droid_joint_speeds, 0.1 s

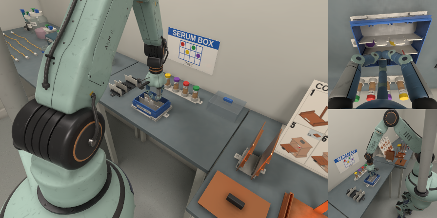R joints -28 32 111 -7 28 -32, 396 224 61, 2 1 -100, 40 92 2, 1, tips 0 -8 146, 7 3 146, -8 6 147. Torso joints 281. Base. Camera -40 -302 601, 51 55 -67, 75 -66 3

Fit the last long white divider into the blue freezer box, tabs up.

[0.00, -0.03, 0.01, 0.00, 0.02, 0.00, 0.92, 0.000, -0.029, 0.004, 0.039, 0.026, 0.005, -0.043, 0.019, -0.005, 0.000, 0.000, 0.000, 0.00]
